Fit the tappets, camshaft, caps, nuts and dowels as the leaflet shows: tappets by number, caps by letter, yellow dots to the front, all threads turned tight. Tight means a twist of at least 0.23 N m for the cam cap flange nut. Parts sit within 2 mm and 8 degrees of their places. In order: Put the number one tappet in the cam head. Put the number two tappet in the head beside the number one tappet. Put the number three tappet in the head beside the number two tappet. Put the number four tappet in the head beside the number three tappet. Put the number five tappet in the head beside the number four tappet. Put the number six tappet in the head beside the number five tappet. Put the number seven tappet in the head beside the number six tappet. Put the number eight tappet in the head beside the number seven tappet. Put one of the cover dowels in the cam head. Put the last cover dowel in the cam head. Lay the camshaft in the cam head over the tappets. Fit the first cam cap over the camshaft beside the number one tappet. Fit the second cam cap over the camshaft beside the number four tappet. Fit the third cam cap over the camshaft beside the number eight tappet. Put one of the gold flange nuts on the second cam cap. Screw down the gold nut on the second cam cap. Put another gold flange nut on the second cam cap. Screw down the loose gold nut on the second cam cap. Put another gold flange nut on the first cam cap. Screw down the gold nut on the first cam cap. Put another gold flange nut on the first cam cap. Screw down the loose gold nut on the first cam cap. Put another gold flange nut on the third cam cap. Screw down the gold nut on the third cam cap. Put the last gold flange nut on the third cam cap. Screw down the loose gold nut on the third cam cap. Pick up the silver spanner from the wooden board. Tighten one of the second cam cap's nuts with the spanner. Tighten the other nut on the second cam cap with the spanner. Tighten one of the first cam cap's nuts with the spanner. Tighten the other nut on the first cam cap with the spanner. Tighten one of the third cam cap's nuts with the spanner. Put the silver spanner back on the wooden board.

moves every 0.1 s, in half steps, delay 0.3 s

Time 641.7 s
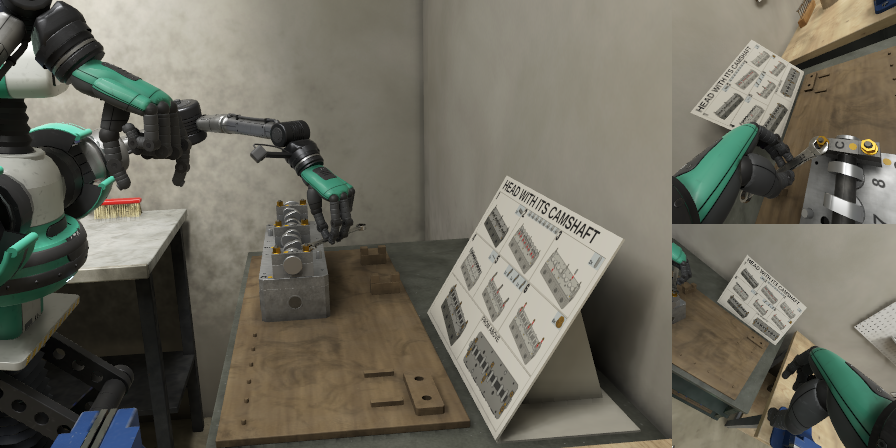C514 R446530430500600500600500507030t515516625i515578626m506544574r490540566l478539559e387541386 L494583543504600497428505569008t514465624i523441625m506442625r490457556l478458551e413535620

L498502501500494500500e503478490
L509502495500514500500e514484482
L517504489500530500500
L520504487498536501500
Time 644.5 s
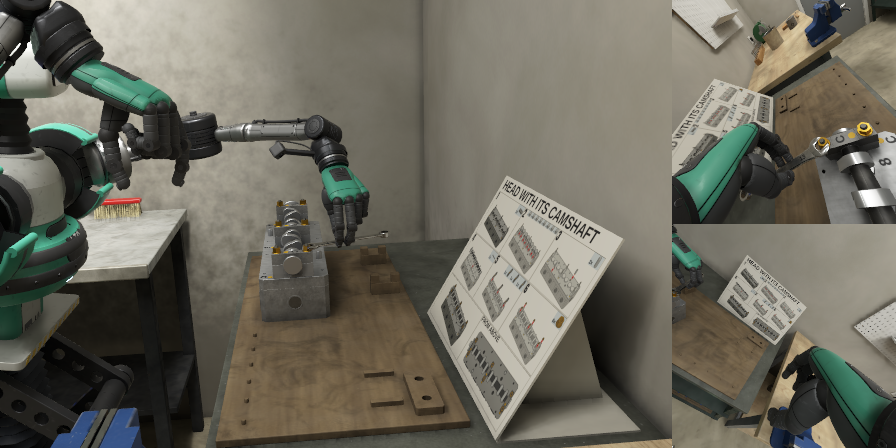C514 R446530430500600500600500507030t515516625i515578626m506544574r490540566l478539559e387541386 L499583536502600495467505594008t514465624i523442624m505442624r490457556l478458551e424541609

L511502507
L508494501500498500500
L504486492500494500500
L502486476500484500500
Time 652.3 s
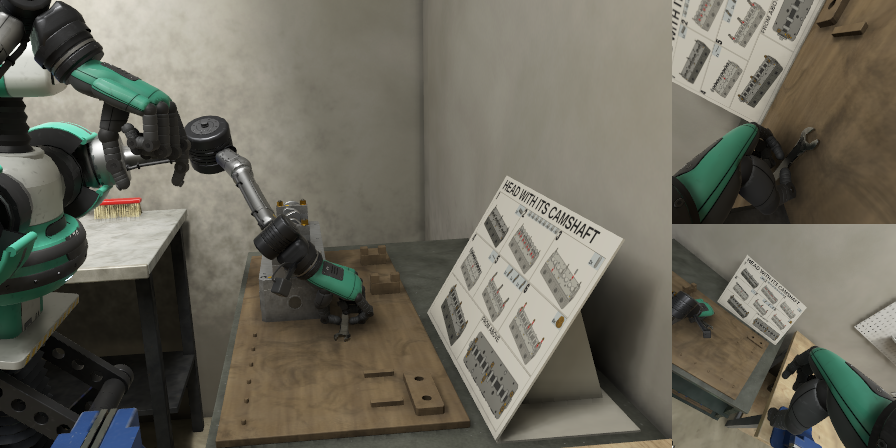C514 R445530430500600500600500507030t515516625i515578626m506544574r490540566l478539559e387541386 L499620520504594535400500510005t517467606i518438608m506457574r490460566l479461560e436542579

hold
Lt500498499i500501499l500500499
Lt501496498i501502498m500500497r500500497l500500497
Lt501496499l501500497
Li500503499m500500497r500500497
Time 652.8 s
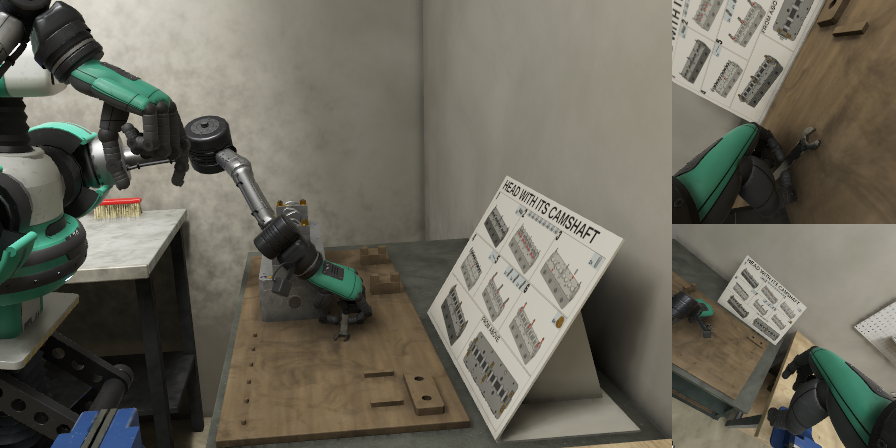C514 R445530430500600500600500507030t515516625i515578626m506544574r490540566l478539559e387541386 L499620520503594535400500510006t517470606i518442608m506457574r490460566l478461560e436542579

Lt500498500m500500497r500500497l501499498
Li500504499m500500497l500500498
Lm500500497r500500497l500500498
Lm500500497r500500497l500500498
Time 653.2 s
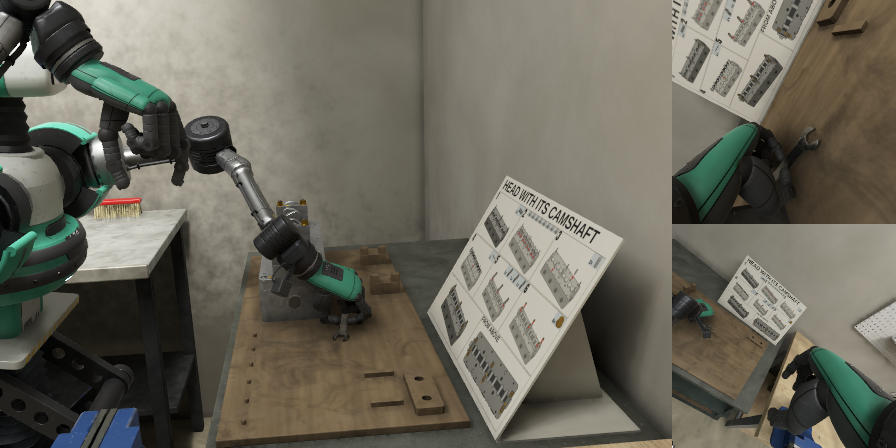C514 R445530430500600500600500507030t515516625i515578626m506544574r490540566l478539559e387541386 L499620520503594535400500510003t518467606i518442607m506456571r490460563l479461557e436542579

Lm500500497l500499498
hold
Lm500499498r500499499l500499499
L501506502
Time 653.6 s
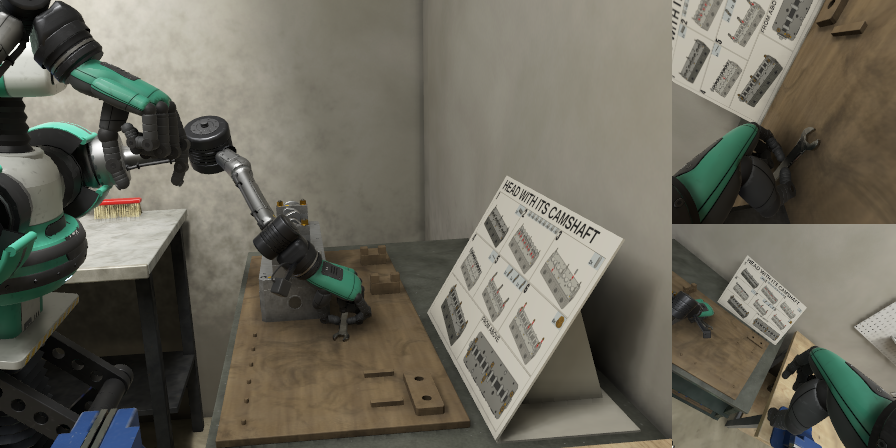C514 R445530430500600500600500507030t515516625i515578626m506544574r490540566l478539559e387541386 L499620520503594535400500510002t518466606i518442607m506456567r490460559l479460554e436542579

L501502502
L500498503r500499499
L500492503
L502488503t500500499i501502499m500500501r500499500
L504486502m500501502r500500501l501500501
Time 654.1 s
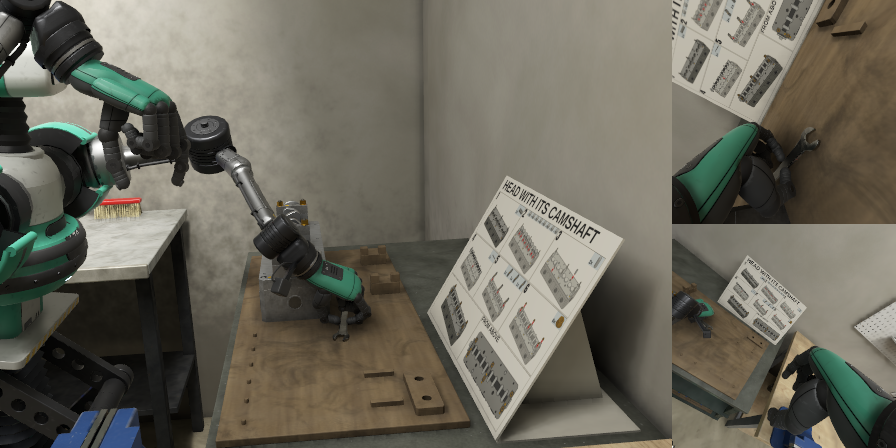C514 R445530430500600500600500507030t515516625i515578626m506544574r490540566l478539559e387541386 L499620520503594535400500510003t518467606i518442607m506455564r490459558l478459553e436542579

L503488500i500502499m500501503r500500502
L502490496t500499500i500503500l500501502
L500494487t500499500
L502494473t500499501i500500501m500500507r500501507l500502506
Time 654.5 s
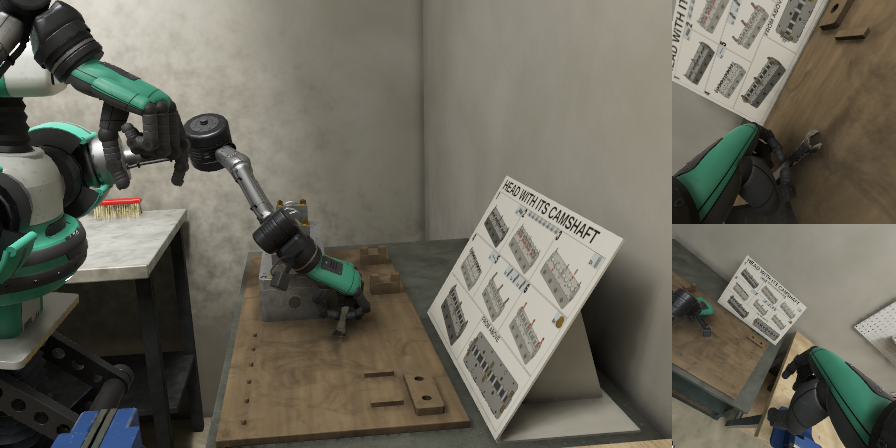C514 R445530430500600500600500507030t515516625i515578626m506544574r490540566l478539559e387541386 L499616520503594535400500510002t518467605i519444607m506456566r490458559l479459553e435540580

L501496456t499495501i500504501e506494439
L500498442e507498424
L500500434t500496500e504506421
L500502457t500496500e502504440
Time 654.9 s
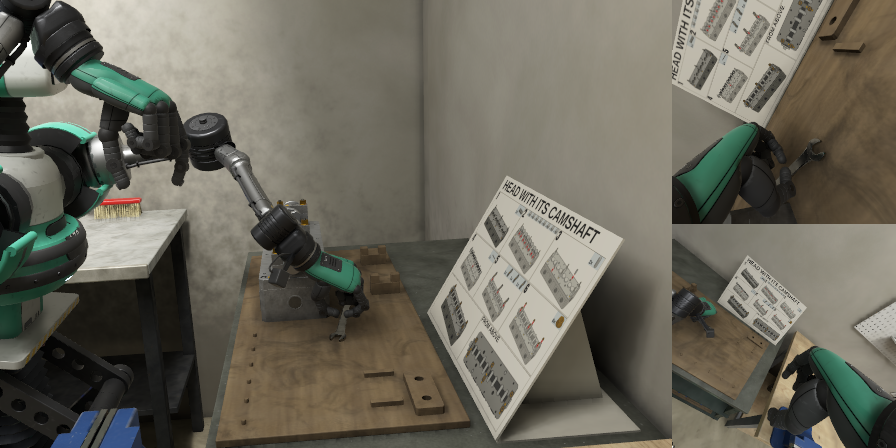C514 R445530430500600500600500507030t515516625i515578626m506544574r490540566l478539559e387541386 L499614515503594535400500510000t518465606i519445608m507457573r490459565l479461559e436540575

Lt500496499
L502504503t500498499i500501499
Lt501498498i501504498m500500499r500500499l500499499
Lm500500497r500500497l501500498
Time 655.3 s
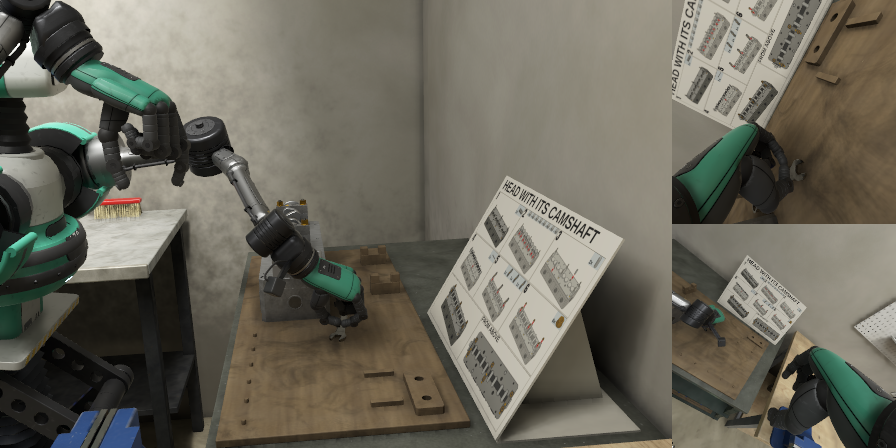C514 R445530430500600500600500507030t515516625i515578626m506544574r490540566l478539559e387541386 L498614506503593535400500510000t517460607i519448609m507457574r490459566l479461560e436541567

Ll501500497
R502500503 Lt500499499i500501499
Lt500504501i499494500m499500500r499500500l500499500
Lt500511501i498485500m500500502r500500502l500500502
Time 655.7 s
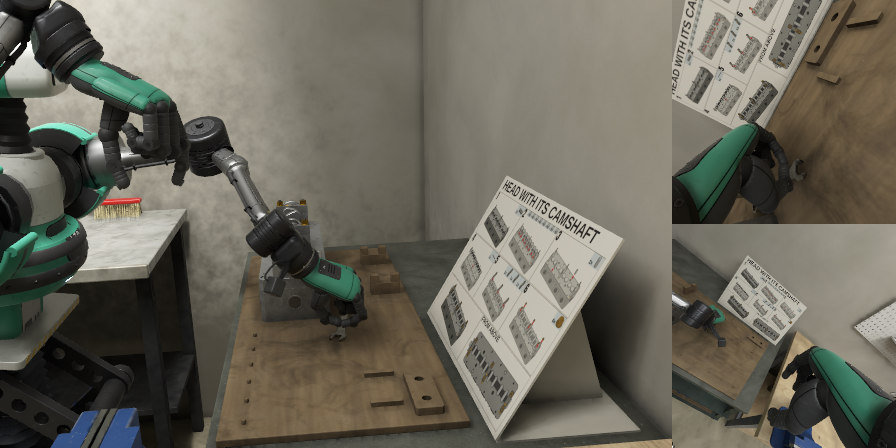C514 R445530430500600500600500507030t515516625i515578626m506544574r490540566l478539559e387541386 L498614506503594535400500510000t518460606i520449608m507457571r490459564l479461557e436541567

R504502505 Lt500514500i498482500m500500502r500500502
Lt499511500m500500502r500500502
Lt499507501m500500502l500500501
Lt500503500m500500501
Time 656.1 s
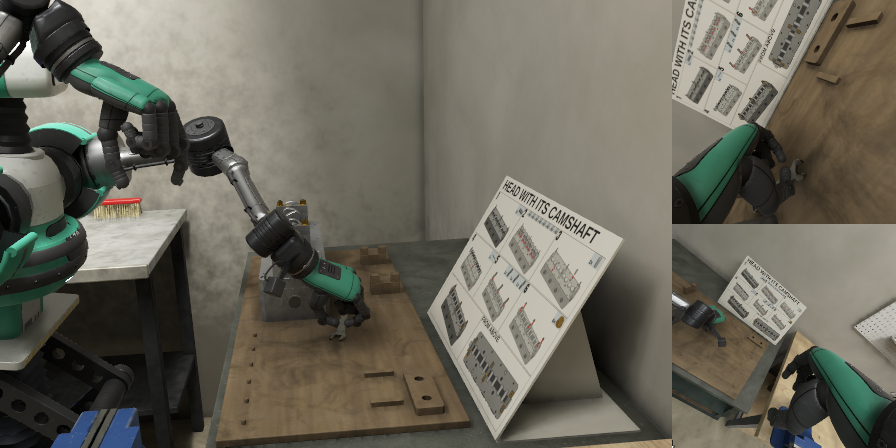C514 R445530430500600500600500507030t515516625i515578626m506544574r490540566l478539559e387541386 L498614506503594535400500510009t517470607i518435608m506457573r490460565l479461559e437541567

hold
Lt500500499
L501502502
hold
L501500502
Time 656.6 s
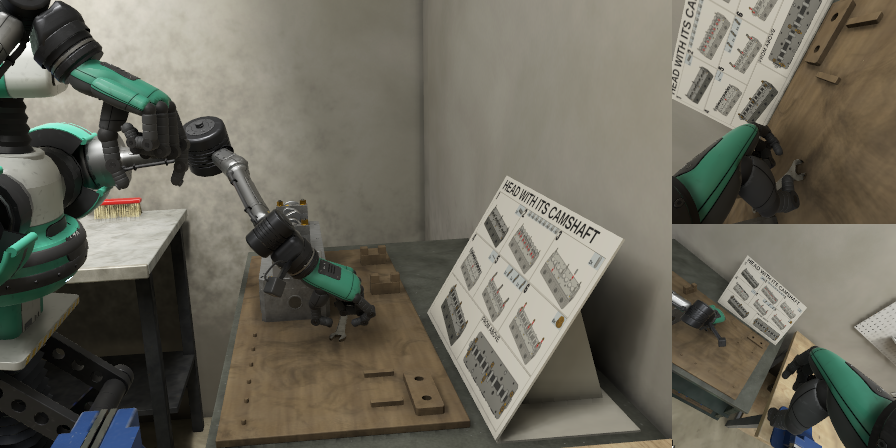C514 R445530430500600500600500507030t515516625i515578626m506544574r490540566l478539559e387541386 L498614506503594535400500510018t517476606i517430608m506457574r490459566l479461560e437541567

L502498503
L501488504496500501500
L502480506490500500500
L502472506478500502500
L503472508467500503500
L503476510460500503500
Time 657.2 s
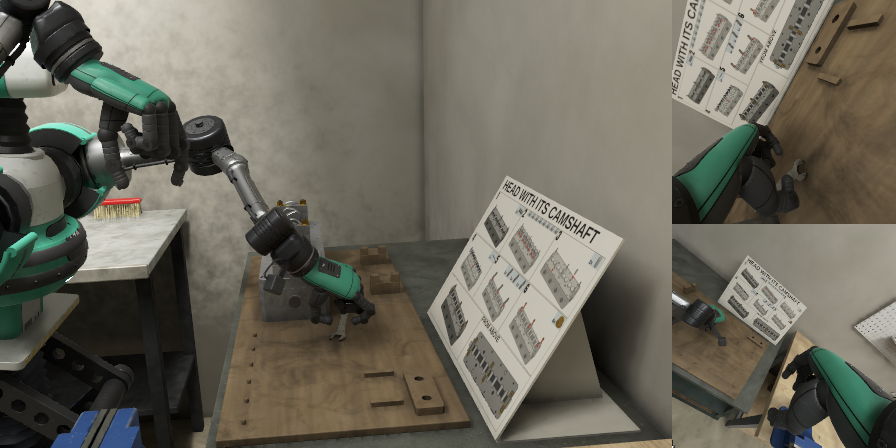C514 R445530430500600500600500507030t515516625i515578626m506544574r490540566l478539559e387541386 L498612506503594533400500510018t517476606i517430608m506457574r490459566l479461560e436540570

L503484510462500504500
L503490508470500503500e496498524
L502496503481500502500
L502500503491500502500
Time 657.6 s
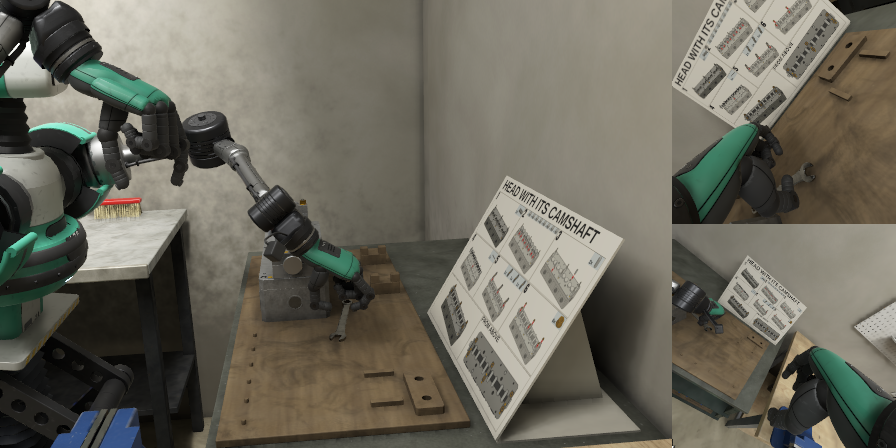C514 R445530430500600500600500507030t515516625i515578626m506544574r490540566l478539559e387541386 L498606506501600509400500510018t517476606i517430608m506457574r490459566l479461560e435540582

hold
hold
hold
hold
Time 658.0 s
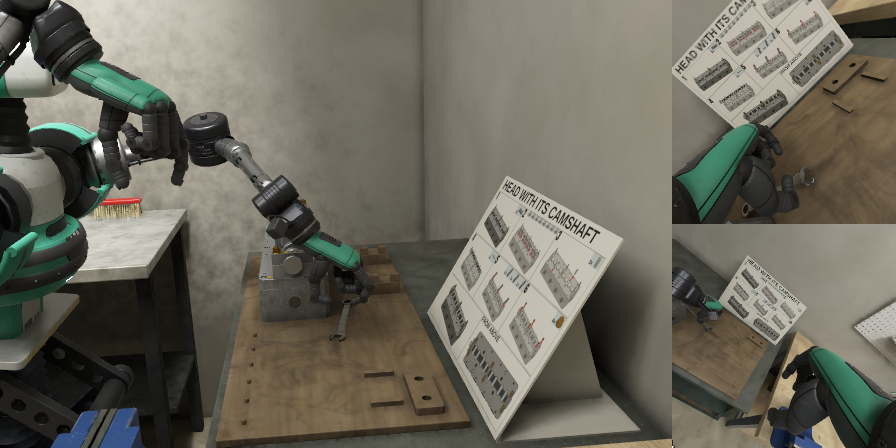C514 R445530430500600500600500507030t515516625i515578626m506544574r490540566l478539559e387541386 L498605506500600500400500510018t517476606i517430608m506457574r490459566l479461560e434540586

L499522511506504498500i500501500
L499538521512508499500t500497499i500503499m500500499r500500499l500500499
L497550525517508499500t500498500i500502500m499500500r500501500l501500500
L499548521516508498500i500502500m499500500
L498546514t500497499i500503499m500500497r500500498l500499498
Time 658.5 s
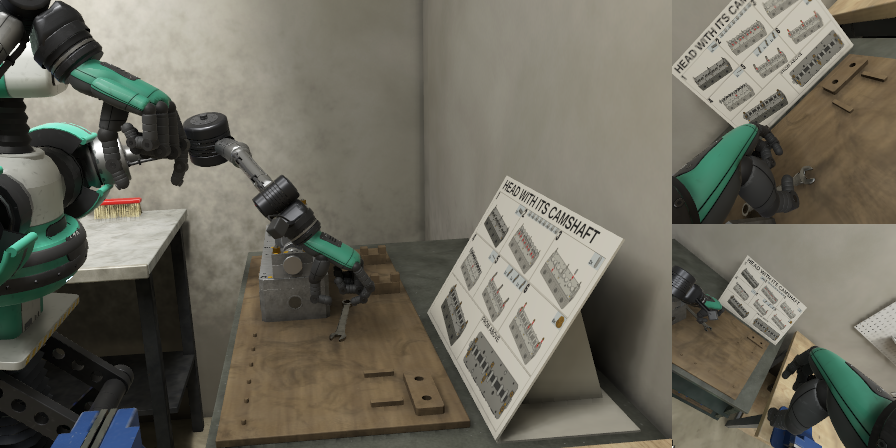C514 R445530430500600500600500507030t515516625i515578626m506544574r490540566l478539559e387541386 L498607507501600503401500511018t517476606i517430608m506457574r490459566l479461560e434541586

L500538510503502500500t500501500i500501500m501500500r500499500l499500500
L502530509t500499499i500503499m501500500r500499499l500500499e508502474
L502526506t500501501i500499501m500500502r500500501l500500501
L502518503500500500500l501500501
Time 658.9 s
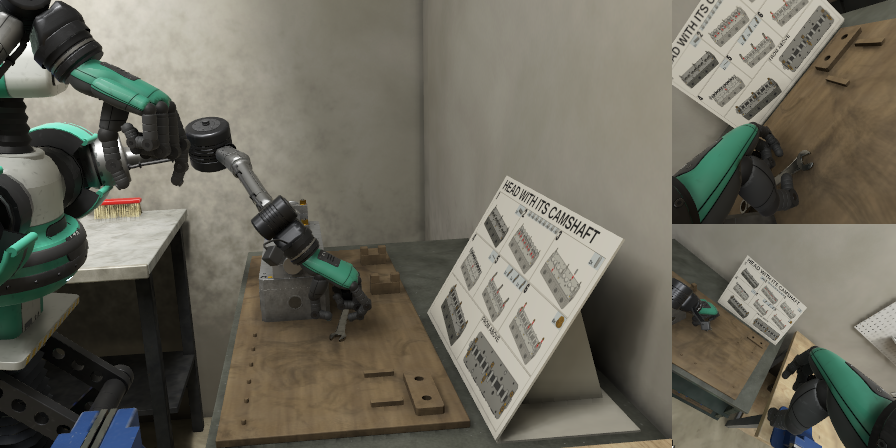C514 R445530430500600500600500507030t515516625i515578626m506544574r490540566l478539559e387541386 L497616511502599511401500516013t517473606i517433607m506457572r490460565l479461558e434544586

L501514502
hold
L501506502
hold
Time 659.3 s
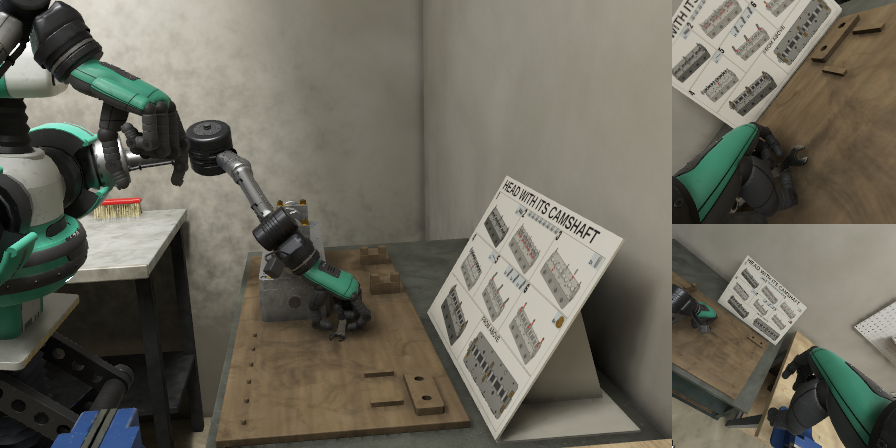C514 R445530430500600500600500507030t515516625i515578626m506544574r490540566l478539559e387541386 L497620512502599512401500516014t517474606i517433608m506457574r490460566l479461559e435545585

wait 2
Lt500495500i500505500
Lt501495500
hold
L502504503i500505500
Lt500499500i501505500
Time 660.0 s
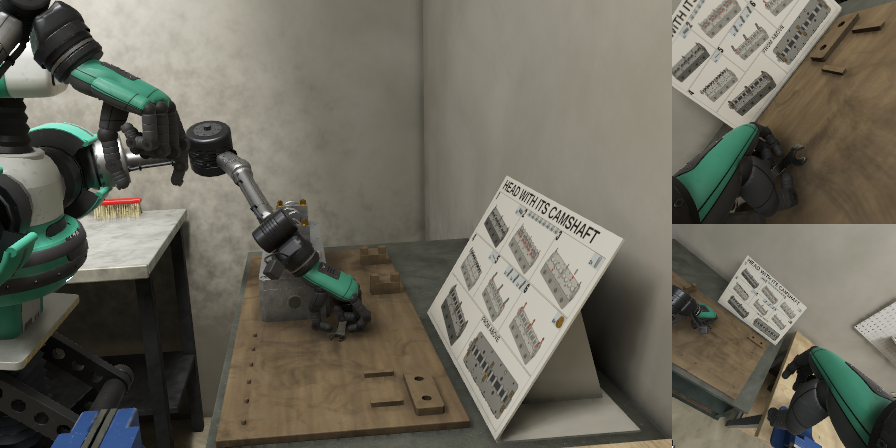C514 R445530430500600500600500507030t515516625i515578626m506544574r490540566l478539559e387541386 L497620511502599511401500516009t517470607i518436608m506457574r490460566l479461560e435545585

Lt500498500i501505500
Lt500497500i500502500
L502504499t500499500
L501502489t500499499i500502499m500500499l500500499
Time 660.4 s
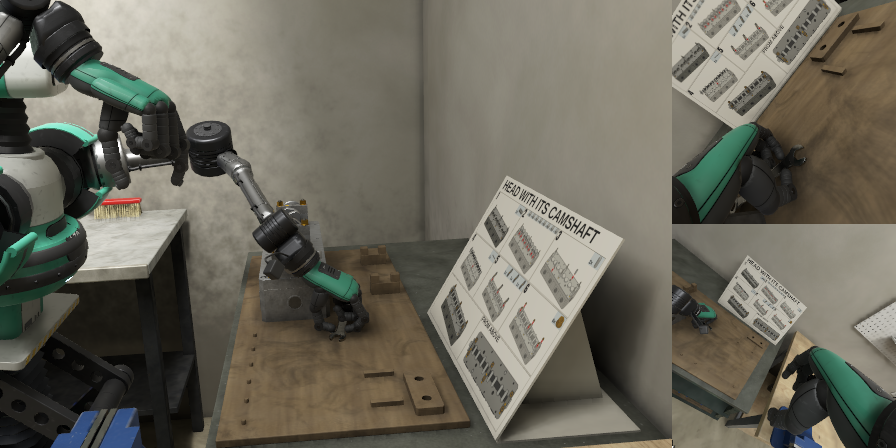C514 R445530430500600500600500507030t515516625i515578626m506544574r490540566l478539559e387541386 L497620511502599512401500516005t518468607i518440608m506457574r490460566l479461560e435545585

L502502476t501498498i501504498m500500497r500500497l500500497
L502502460500498500500
L500504452t501497498i501505498m500500497r500500497l501500497
L500502444500498500500m500500497r500500497l501499498
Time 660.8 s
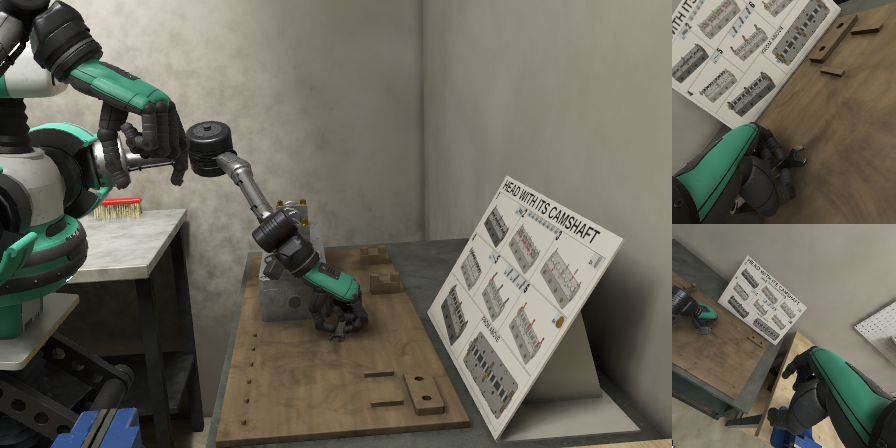C514 R445530431500600500600500507030t515516625i515578626m506544574r490540566l478539559e387541386 L497620509502599512401500516004t517467606i518440608m506457573r490460565l479461558e435545583

L500502444500498500500m500500497l501499498e508500425
L500504444500498500500m500500497r500500497l500500498e505500422
L501504446500498500500
L501504443m500500497r500499498l500499498
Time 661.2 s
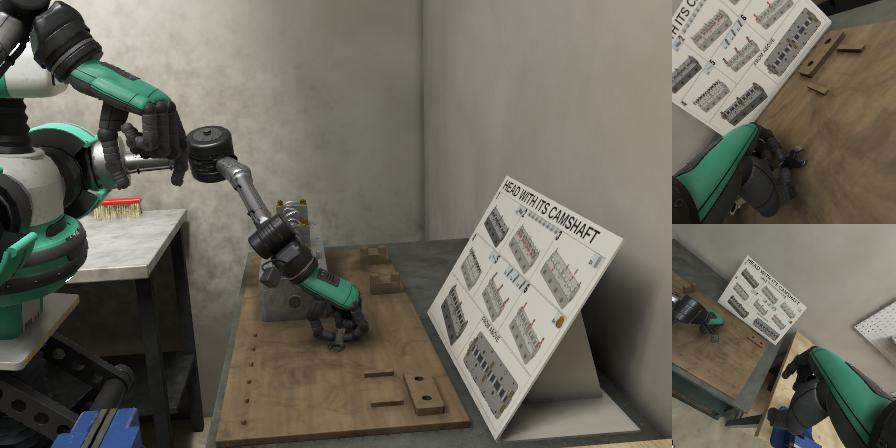C514 R445530430500600500600500507030t515516625i515578626m506544574r490540566l478539559e387541386 L496620497501599512401500514004t518467606i518441608m506457568r490460561l479460555e437547574

L501504443500498500500e497528424
L500504444e494536426
L500504447499498498500t500497498m500499499r499499499e490538429
L500504452499498498500e488532429
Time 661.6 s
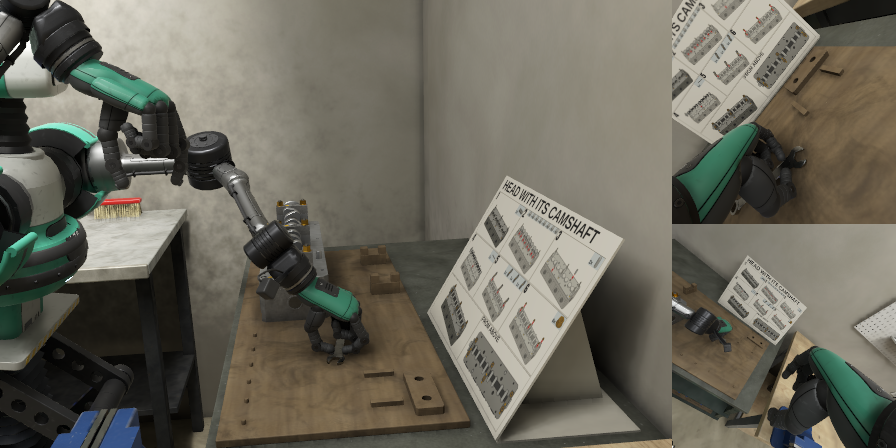C514 R445530430500600500600500507030t515516625i515578626m506544574r490540566l478539559e387541386 L496620487501599512401500513004t518467606i518441608m506457565r490459559l479459553e437550563

L501504459e486528433
L501504472500498500500e486522443
L501504482e487516454
Le490512465
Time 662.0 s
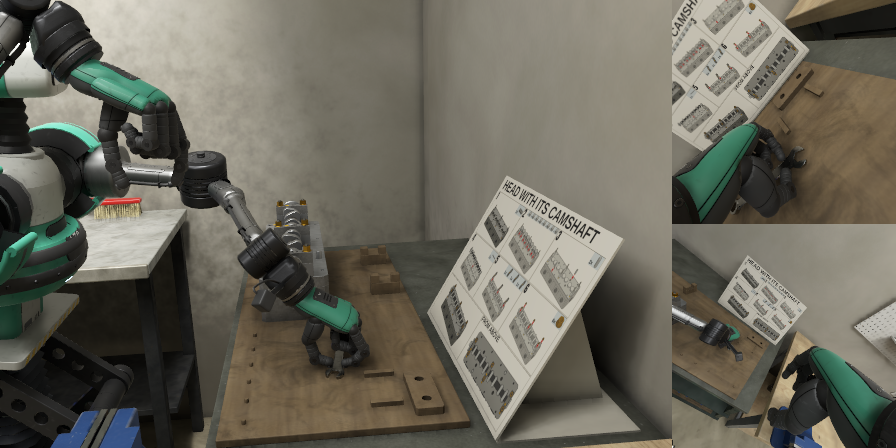C514 R445530430500600500600500507030t515516625i515578626m506544574r490540566l478539559e387541386 L496619476501599512401500511004t518467606i518441608m506456564r490458558l479459552e435557553

hold
L501504502e492510473
Le492510473
hold
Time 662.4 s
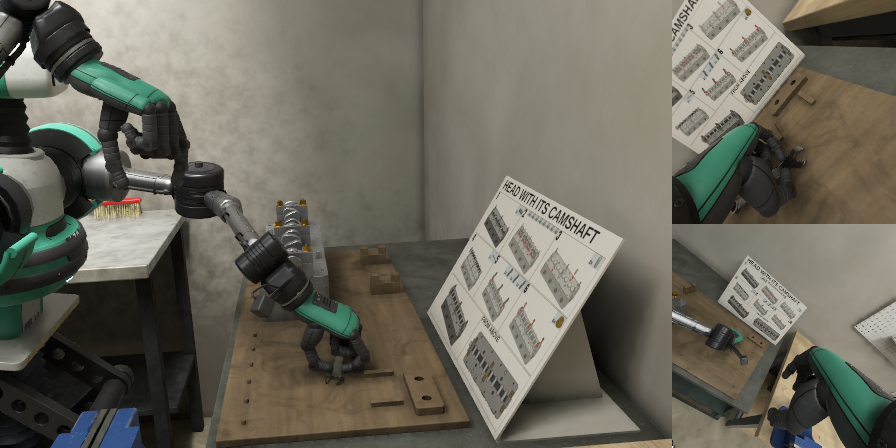C514 R445530430500600500600500507030t515516625i515578626m506544574r490540566l478539559e387541386 L496619474501599512401500511004t518467606i518441608m506456564r490458558l479459552e434560551

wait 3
Lt500498499i501502499
Lt499500500i500501500
Lt500501500i500499500
Lt500502500i499498500
Lt500503500i499497500
Lt500506500i499493500m500501503r500500502l500501502
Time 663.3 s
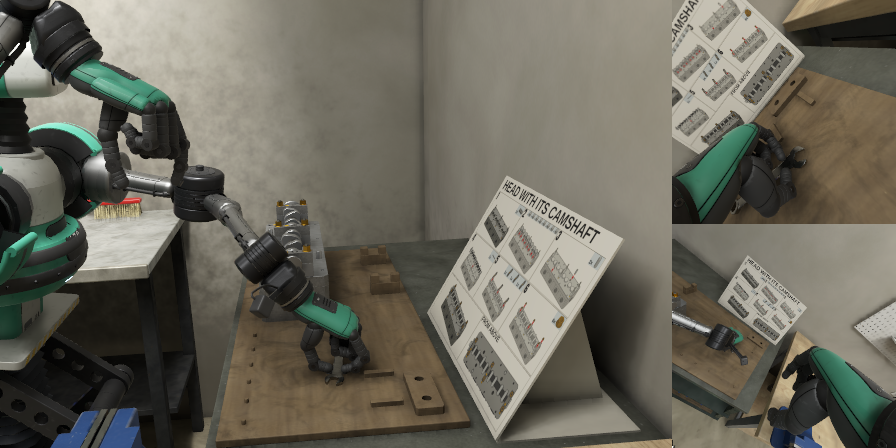C514 R445530430500600500600500507030t515516625i515578626m506544574r490540566l478539559e387541386 L496619473502599512401500511004t518467606i518441608m506456564r490458558l479459552e434561551

Lt499509500i499489500m500500506
Lt499508500m500500506r501503504l501502503
Lm500500506r500502504l501502503
Li500497500
